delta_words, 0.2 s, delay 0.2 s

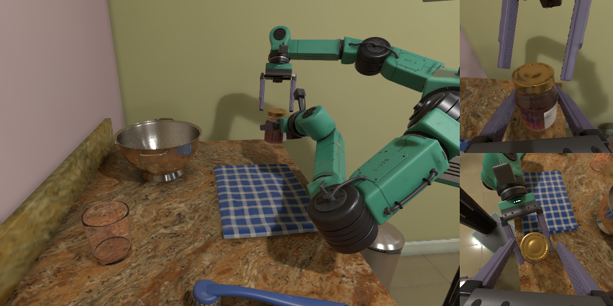R 146 229 875, -7 84 -54, -99 0 13, 80. L 145 293 882, -31 34 89, 94 0 33, 69. Camera 401, 0 40 92, 100 -1 0

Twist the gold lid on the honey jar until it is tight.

R left 1 down 3 near 2 tipaway 21 ccw 19 tipleft 1 L up 1 near 1 tipaway 0 close 10
